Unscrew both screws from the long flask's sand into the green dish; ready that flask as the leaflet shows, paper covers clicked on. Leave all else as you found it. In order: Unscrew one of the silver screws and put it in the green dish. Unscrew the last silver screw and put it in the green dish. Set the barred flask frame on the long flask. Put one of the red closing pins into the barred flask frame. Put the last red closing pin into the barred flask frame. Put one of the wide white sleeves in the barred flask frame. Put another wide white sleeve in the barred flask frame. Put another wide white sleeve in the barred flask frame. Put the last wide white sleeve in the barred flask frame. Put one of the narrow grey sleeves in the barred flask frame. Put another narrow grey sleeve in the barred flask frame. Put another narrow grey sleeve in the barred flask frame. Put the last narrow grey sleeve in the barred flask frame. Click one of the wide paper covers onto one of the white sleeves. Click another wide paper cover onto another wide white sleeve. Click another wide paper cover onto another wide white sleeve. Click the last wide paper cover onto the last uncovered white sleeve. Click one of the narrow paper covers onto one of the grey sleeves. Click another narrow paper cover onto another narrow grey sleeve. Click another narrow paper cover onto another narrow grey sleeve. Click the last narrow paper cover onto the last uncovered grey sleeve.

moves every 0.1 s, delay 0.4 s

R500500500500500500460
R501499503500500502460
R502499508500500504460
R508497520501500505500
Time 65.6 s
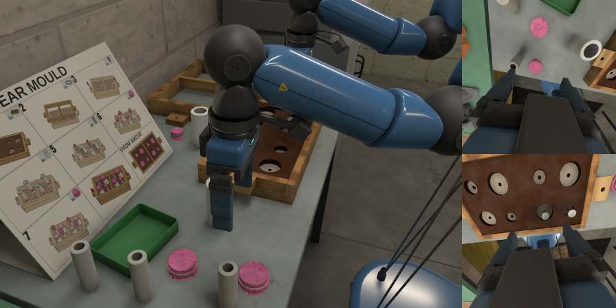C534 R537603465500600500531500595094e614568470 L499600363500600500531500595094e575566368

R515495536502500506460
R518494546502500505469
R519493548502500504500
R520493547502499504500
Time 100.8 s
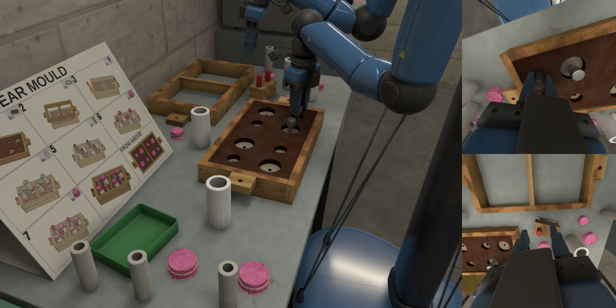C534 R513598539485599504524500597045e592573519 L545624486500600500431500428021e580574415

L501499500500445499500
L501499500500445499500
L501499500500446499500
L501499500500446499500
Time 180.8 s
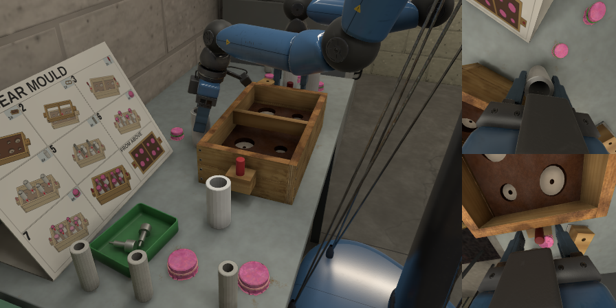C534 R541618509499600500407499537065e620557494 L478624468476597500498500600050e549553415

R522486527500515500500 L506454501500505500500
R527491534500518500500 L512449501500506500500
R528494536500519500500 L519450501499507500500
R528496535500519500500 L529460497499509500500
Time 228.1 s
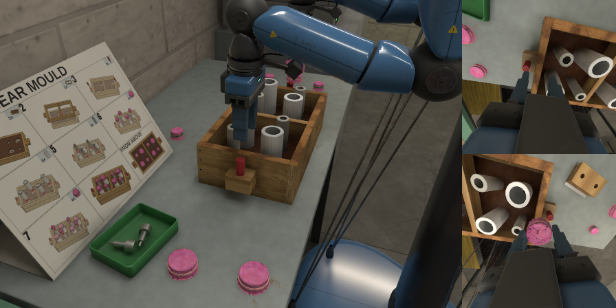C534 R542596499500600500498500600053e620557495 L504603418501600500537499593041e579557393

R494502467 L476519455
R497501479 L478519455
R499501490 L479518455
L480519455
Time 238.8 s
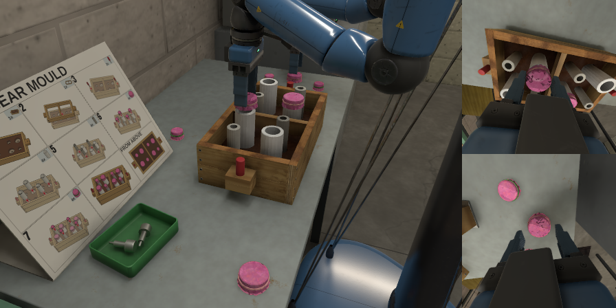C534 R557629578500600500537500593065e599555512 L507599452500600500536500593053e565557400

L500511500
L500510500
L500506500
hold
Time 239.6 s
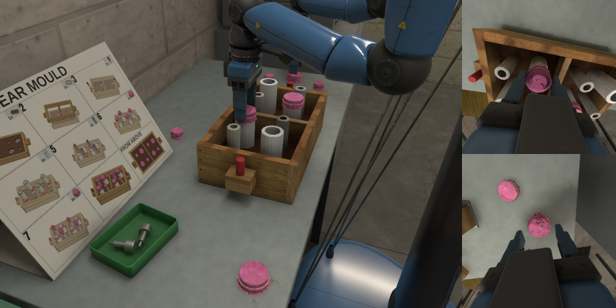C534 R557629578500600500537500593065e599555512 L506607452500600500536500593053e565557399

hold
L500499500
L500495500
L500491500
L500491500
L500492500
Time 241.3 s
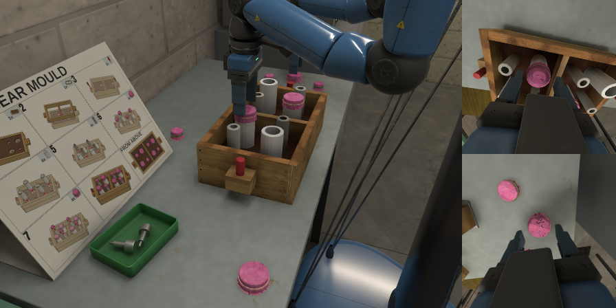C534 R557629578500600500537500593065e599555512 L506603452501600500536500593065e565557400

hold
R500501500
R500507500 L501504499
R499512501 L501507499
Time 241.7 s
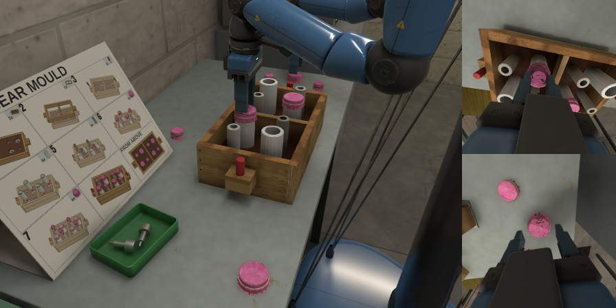C534 R557629578500600500537500593065e599555512 L506603452501600500536500593031e565557400

R499513501 L500508500
R500512500 L501510500
R500508500 L501510500
hold
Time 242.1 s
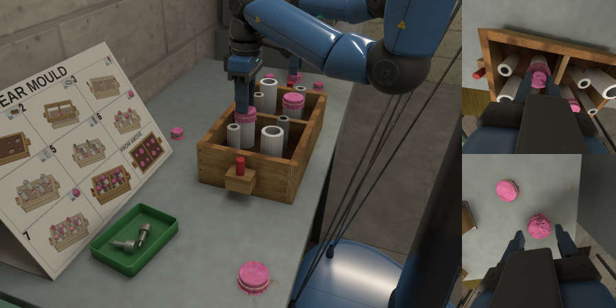C534 R557631578500600499537500593065e599555512 L507604452500600500536500593031e565557400

hold
hold
hold
hold
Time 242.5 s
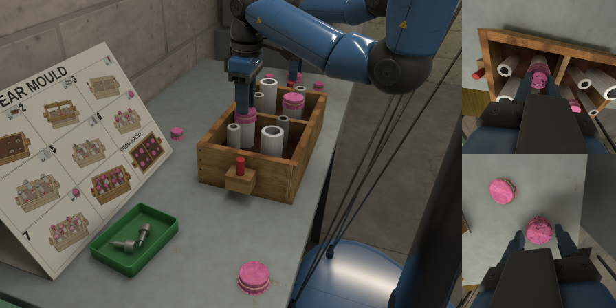C534 R557635578500600500537500593065e598555513 L507604452500600500536500593031e565557400

R498500501
hold
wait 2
R499500501500501500488 L500499498500500500534
L499489493
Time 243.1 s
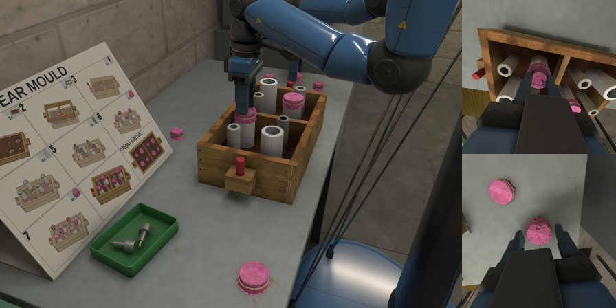C534 R557635578500600500537500593065e598555514 L507604452500600500536500593031e565557400

R499500500500500500500 L494485476
L491489458500499500500
L492498448500498500500
L493505446500497500500
L494509446
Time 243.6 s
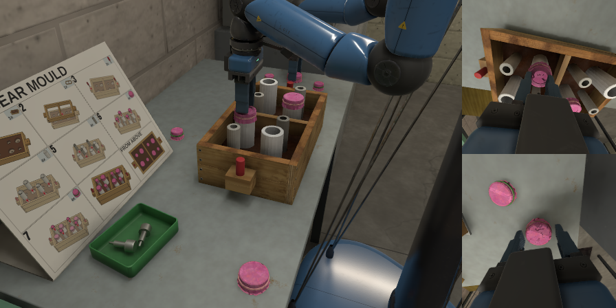C534 R556636578500600500537500593064e598555514 L506602451500600500536500593031e566557399

R499499499 L495511446499498500500
R497494493 L497513447499498500500
R494488485 L498514447499498500500
R490483473 L500514446499498500500
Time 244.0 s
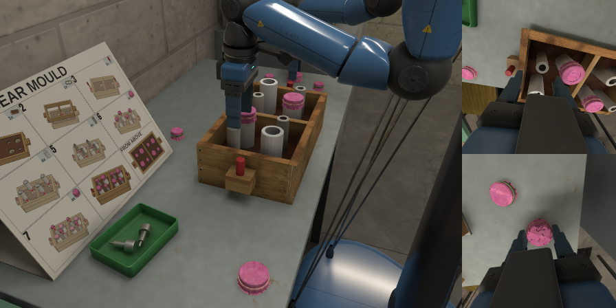C534 R556635578500600500537500593053e598555514 L503601430500600501534499594065e572557395

R486479462 L503515446499498501500
R484477457 L505517446499498501500
R484476457 L506518447499498500500
R484476457 L507519449499498500500
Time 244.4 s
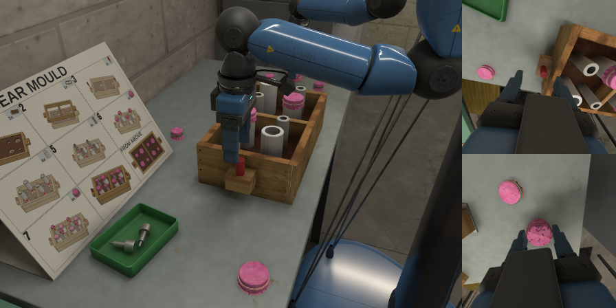C534 R555633575500600500537500593053e599556511 L501606407501600501531499595065e579557395

R483477457 L508520450499498500500
R483477457 L509523453499498500500
R484477456 L509526458499498500500
R484477456 L507525470
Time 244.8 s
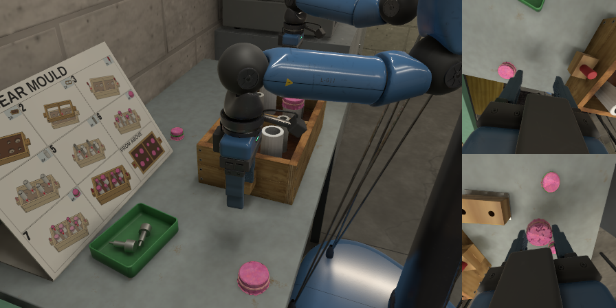C534 R548623557500600500537500593053e605557501 L503613383500600501528499596065e581556399

R483477456 L503520483
R483477457 L501511493
R482478457
R482479456 L500500500
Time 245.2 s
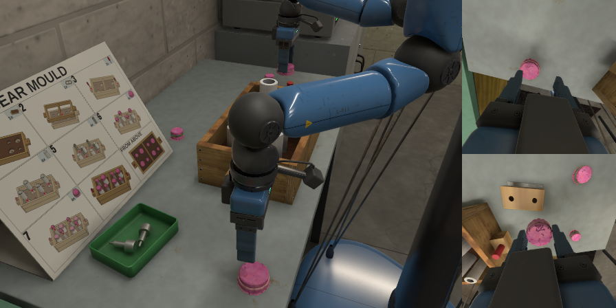C534 R541612538500600500537500593053e609557496 L507624363500600501525499597065e576557400

R482481455
R482485454
R483490456
R488501468
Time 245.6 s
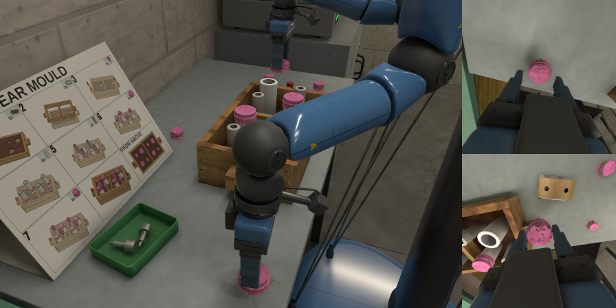C534 R533602518500600500537500593053e609557496 L507629358500600500525500597065e574557400

R492508482
R497507493
R499502498
hold
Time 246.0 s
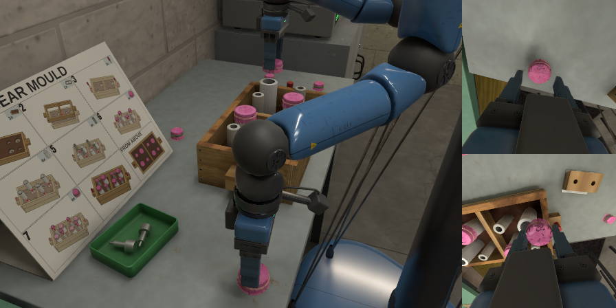C534 R526595499500600500537500593053e603557496 L507629358500600500525500597065e574557400

hold
hold
hold
hold
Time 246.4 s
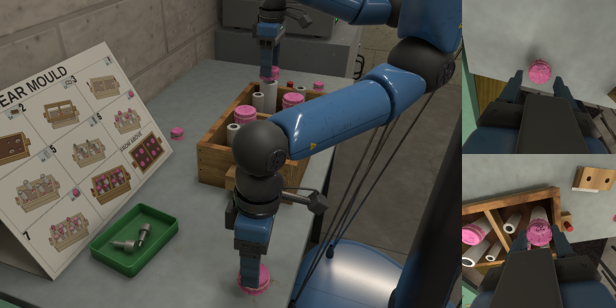C534 R524598494500600500537500593053e602557496 L507629358500600500525500597065e574557400

R501500500
hold
hold
L500500499
hold
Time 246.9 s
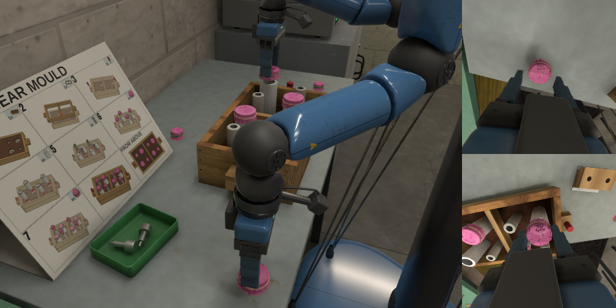C534 R524598494500600500537500593053e602557496 L507629358500600500525500597065e574557400

R500501500
R499503500
R500506500
R500509500
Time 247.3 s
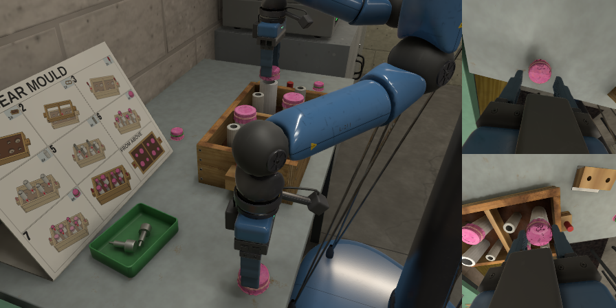C534 R524598494500600500537500593053e602557496 L507629358500600500525500597065e574557400

R500511500
R500512500
R500512500
R501511500
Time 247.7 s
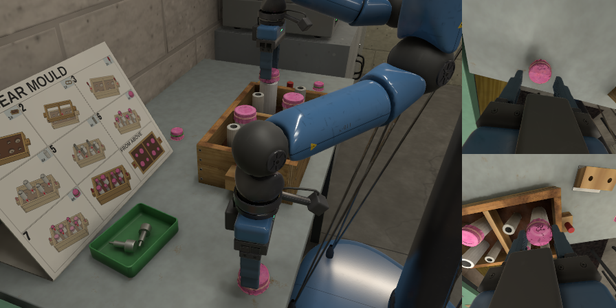C534 R524600494500600500537500593053e602557496 L507629358500600500525500597065e574557400

R501508500
hold
hold
hold
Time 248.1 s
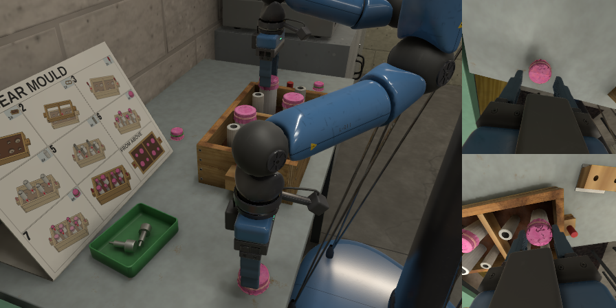C534 R524605494500600500537500593053e603557496 L507629358500600500525500597065e574557400

R500500500500500500512
hold
hold
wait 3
R500497500
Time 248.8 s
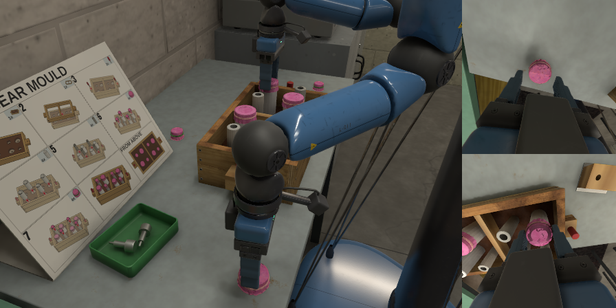C534 R524607494500600500537500593053e603557496 L507629358500600500525500597065e574557400

R500494500
R500492500
R500491500
R500493500
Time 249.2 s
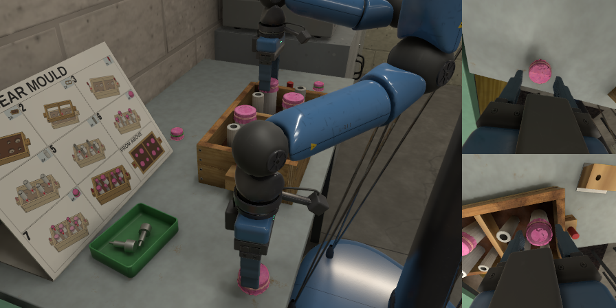C534 R524607494500600500537500593065e603557496 L507629358500600500525500597065e574557400

R500497500
hold
hold
R500500500500500500466
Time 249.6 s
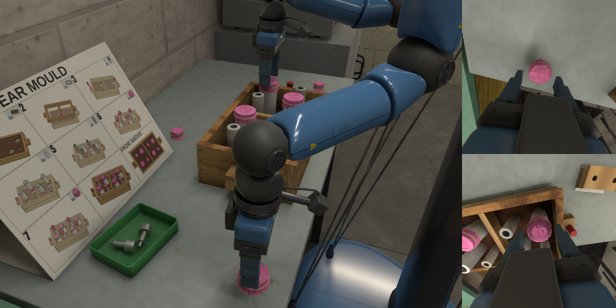C534 R524603494500600500537500593065e603557496 L507629358500600500525500597065e574557400

hold
hold
hold
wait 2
L500501500
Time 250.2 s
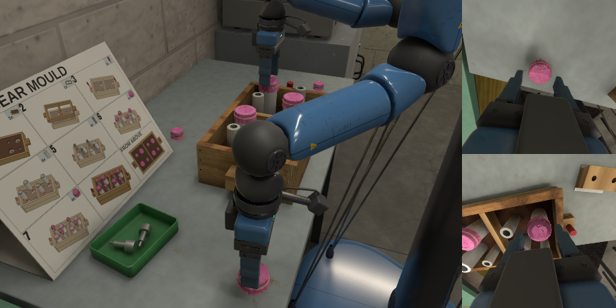C534 R524603494500600500537500593059e603557496 L507629358500600500525500597065e574557400

R500504500 L500506501
R500508500 L500512502500499500500
R501509500 L500514501
R501510500 L500512501
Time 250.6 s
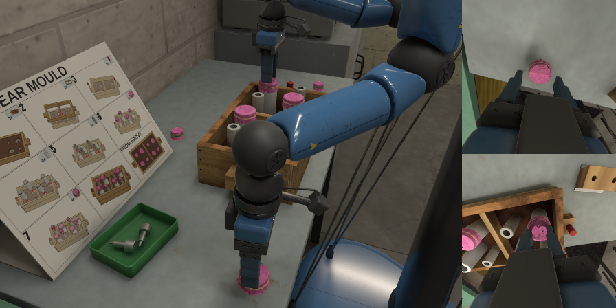C534 R524603494500600500537500593031e603557496 L507629358500600500525500597065e574557400

R501511500500500500500 L500507500
hold
hold
hold
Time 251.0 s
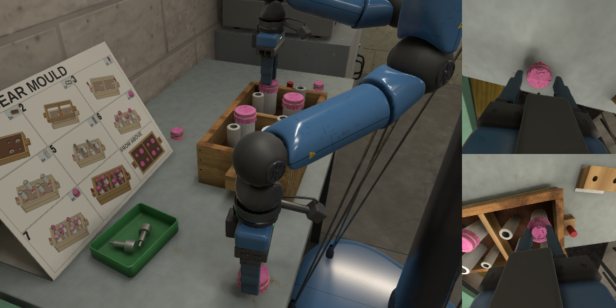C534 R524604494500600500537500593031e603557496 L508634358500600500524500597065e574557399

L499500501
hold
L498500502
hold
hold
